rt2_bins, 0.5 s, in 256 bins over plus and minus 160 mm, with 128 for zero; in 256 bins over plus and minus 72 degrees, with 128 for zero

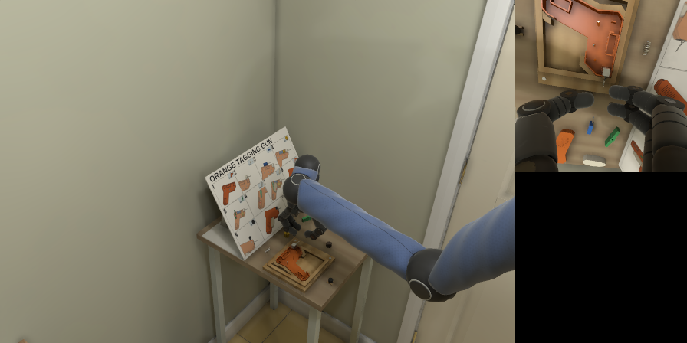R 638 -723 51, 2 1 -100, 98 -20 1, 21, tips 0 -22 158, 15 21 160, -15 21 160. Base. Camera 372 378 1056, 30 -78 -56, -94 -35 -1

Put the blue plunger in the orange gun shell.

0 101 60 124 128 128 107 220 128 128 128 128 128 128 128 128 128 128 128 128
